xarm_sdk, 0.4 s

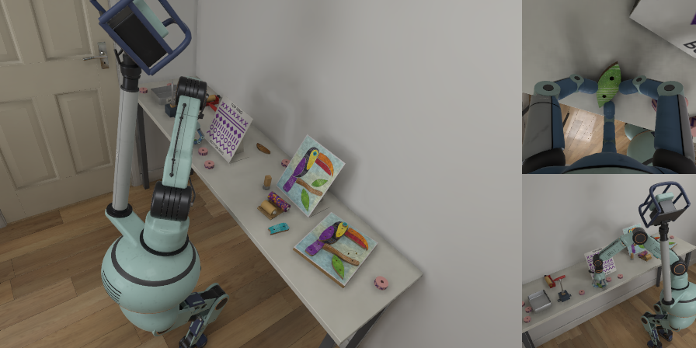R 365 424 5, 0 -1 -100, -26 -97 1, 32, tips 0 -26 133, 21 12 133, -20 12 134. Base. Camera -485 -661 981, 62 46 -63, 68 -72 15
arm.set_servo_cartesian([364.6, 424.3, 4.9, 179.5, 0.1, -14.9])
arm.set_gripper_position(193)
arm.move_thumb(0.0, -25.8, 133.1)
arm.move_index(20.6, 12.1, 133.5)
arm.move_middle(-19.6, 11.8, 133.6)
base.move(0.0, 0.0, 0.0)

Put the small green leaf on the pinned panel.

arm.set_servo_cartesian([364.5, 421.5, 12.2, 180.5, -0.7, -14.4])
arm.set_gripper_position(91)
arm.move_thumb(0.0, -22.8, 131.1)
arm.move_index(15.5, 9.1, 129.5)
arm.move_middle(-15.2, 8.6, 129.7)
base.move(0.0, 0.1, 0.0)
